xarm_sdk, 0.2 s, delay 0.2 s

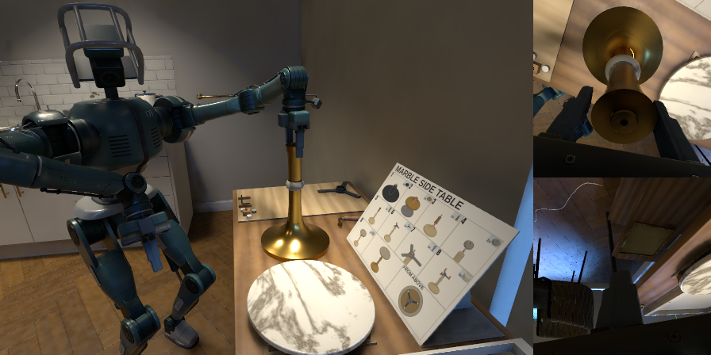R 443 -205 123, 55 -18 -82, 32 95 0, 0. L 582 220 322, 0 0 -100, 80 -60 0, 61. Base. Camera 1005 -531 559, -54 77 -35, 83 56 -4
right.set_servo_cartesian([443.3, -204.7, 122.5, -179.9, 35.2, 161.6])
right.set_gripper_position(0)
left.set_servo_cartesian([582.4, 219.6, 322.2, 180.0, -0.1, 53.0])
left.set_gripper_position(472)
base.move(0.0, 0.0, 0.0)

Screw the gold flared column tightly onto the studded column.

right.set_servo_cartesian([443.5, -204.9, 122.8, -179.9, 35.2, 161.6])
left.set_servo_cartesian([582.6, 219.5, 321.8, 179.8, -0.2, 107.5])
base.move(-0.1, 0.0, 0.0)
